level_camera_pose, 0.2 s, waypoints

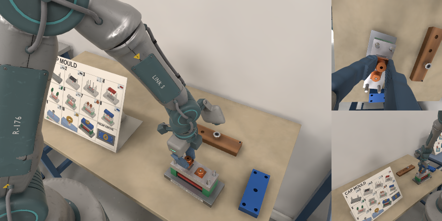R 38 640 456, 10 99 12, 61 -15 78, 23. Base. Camera 758, -4 69 72, 100 6 0
R509660364510599512561485578023 B500500500

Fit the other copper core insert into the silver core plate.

R509661364510599512561485577000
